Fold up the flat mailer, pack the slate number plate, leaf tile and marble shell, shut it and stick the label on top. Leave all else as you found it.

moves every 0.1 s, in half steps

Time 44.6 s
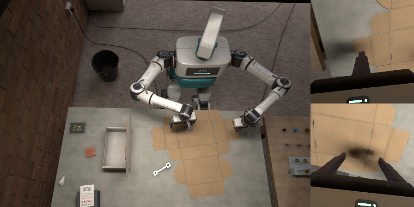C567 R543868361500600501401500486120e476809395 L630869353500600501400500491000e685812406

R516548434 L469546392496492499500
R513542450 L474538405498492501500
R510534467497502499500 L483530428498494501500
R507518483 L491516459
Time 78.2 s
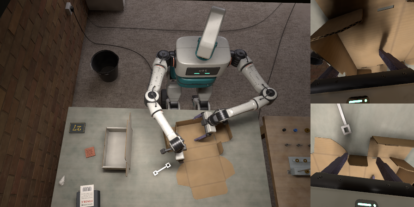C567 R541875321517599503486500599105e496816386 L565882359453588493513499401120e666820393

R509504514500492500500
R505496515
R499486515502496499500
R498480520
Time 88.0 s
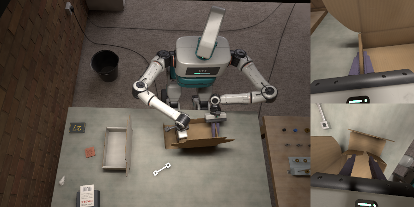C567 R537865347500600499482501598049e480805395 L599880343507563422401498489010e665814393

L503540491
hold
hold
hold
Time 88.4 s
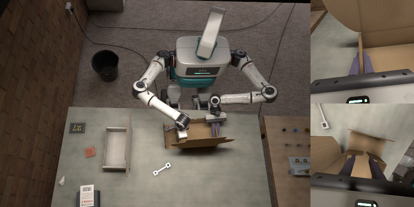C567 R537865347500600499482501598049e480805395 L599880344507563423401498489010e665814393

hold
hold
hold
hold
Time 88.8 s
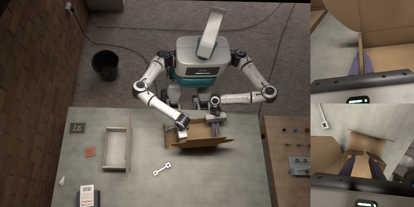C567 R537865347500600499482501598049e480805395 L599880344507563423401498489010e665814393

hold
hold
hold
hold
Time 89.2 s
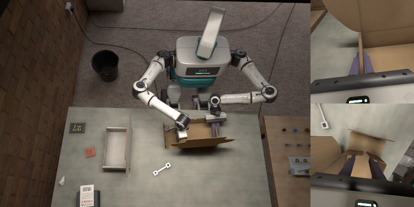C567 R537865347500600499482501598049e480805395 L599880344507563423401498489010e665814393

hold
hold
hold
hold
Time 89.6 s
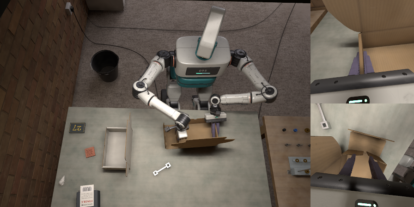C567 R537865347500600499482501598049e480805395 L599880344507563423401498489010e665814393

hold
hold
hold
hold
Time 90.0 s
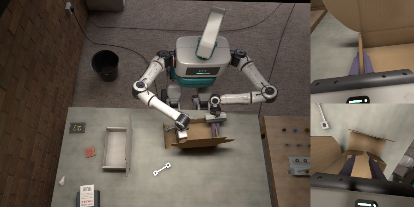C567 R537865347500600499482501598049e480805395 L599880344507563423401498489010e665814393

hold
hold
hold
hold
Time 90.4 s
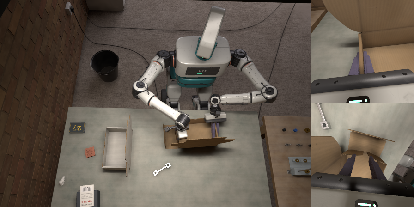C567 R537865347500600499482501598049e480805395 L599880344507563423401498489010e665814393

hold
hold
L503522489484498495495
R499498496502498499540 L503512489
R497474497499492498540 L503508489
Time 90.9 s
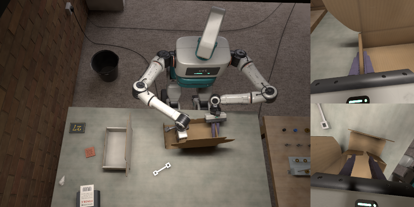C567 R537864347500600500482500598048e480805395 L599880344507563423401498489010e665814393

R492450496494482496540
R486458496487464494540
R479478494480448492540
R476488491476440491540
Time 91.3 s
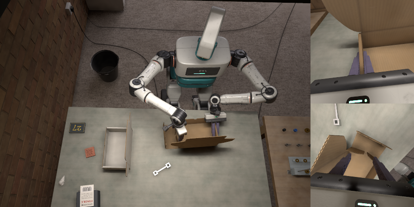C567 R534856346506599491458510590089e473804399 L599880343507562422401499490010e665814393

R477490486475440493538
R477490486475440500500e454510534
R477492486473442502500e457510535
R477494486470442505500
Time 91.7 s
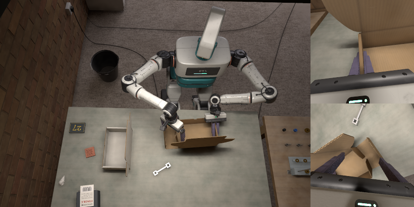C567 R529853344515596476424527559127e463807406 L599880343507562422401499490010e665814393

R479496488468444506500
R481496485469444508500
R481500485469446508500
R485516486470452510500
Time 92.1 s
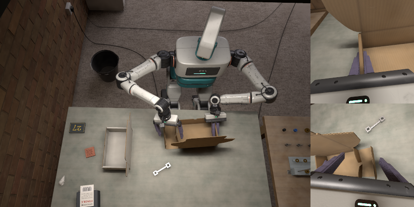C567 R525852342523590463407531520127e454812414 L599880343507562422401499490010e665814393

R492536488473460509500
R508574493485476505500
R520604498496492499500e491532505
R523604501501500496500e497526499
